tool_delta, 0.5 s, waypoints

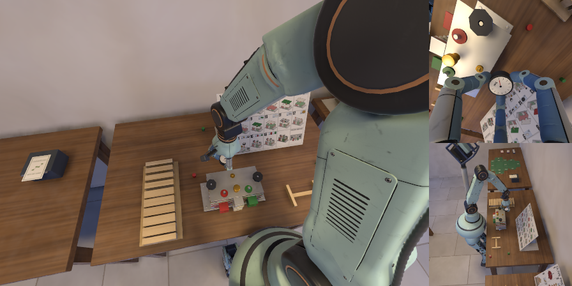R 39 579 317, 1 100 1, -18 -1 98, 38, tips 0 -26 146, 23 14 146, -23 14 146. Base. Head -10 56. Camera 754, 0 83 56, 100 0 0

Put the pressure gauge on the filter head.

R478455505500500502485t500514494i482491492m516489493 B500500500
